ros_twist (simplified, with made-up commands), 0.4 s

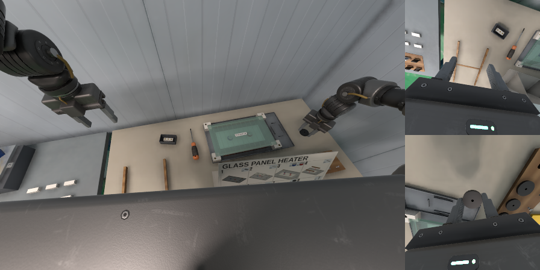R 456 -582 927, 0 0 -100, -78 -62 1, 41. L 389 303 1199, 0 0 -100, 16 -99 0, 70. Base. Camera 116 -4 1551, 49 -3 -87, -6 -100 0

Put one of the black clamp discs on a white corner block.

right_twist: {linear: {x: 0.164, y: 0.171, z: 0.002}, angular: {x: 0.00, y: 0.00, z: -0.02}}
right_gripper: {position: 0.031}
left_twist: {linear: {x: 0.000, y: 0.000, z: 0.000}, angular: {x: 0.00, y: 0.00, z: 0.00}}
left_gripper: {position: 0.070}
cmd_vel: {linear: {x: 0.000, y: 0.000}, angular: {z: 0.000}}
